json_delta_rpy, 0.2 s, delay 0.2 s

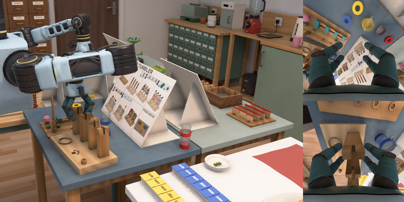R 300 -89 116, 0 -11 -99, 100 -5 1, 50, tips 19 -33 131, 19 33 131, -19 32 131, -19 -32 131. L 473 150 220, 5 -10 -99, 92 39 1, 49, tips 19 32 131, 19 -33 131, -19 -32 131, -19 33 131. Base. Camera -276 -1210 661, 60 71 -36, 77 -64 4

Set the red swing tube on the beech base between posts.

{"right": {"position": {"x": -0.1, "y": -36.9, "z": 22.8}, "rotation": {"roll": 0.3, "pitch": 1.0, "yaw": 5.0}, "grip": 0.37, "thumb": {"thumb_x": 0.0, "thumb_y": 2.8, "thumb_z": 0.0}, "index": {"index_x": 0.0, "index_y": -3.1, "index_z": -0.2}, "middle": {"middle_x": 0.0, "middle_y": -2.4, "middle_z": -0.7}, "ring": {"ring_x": 0.0, "ring_y": 0.8, "ring_z": 0.0}}, "left": {"position": {"x": -0.1, "y": 0.4, "z": 0.0}}}
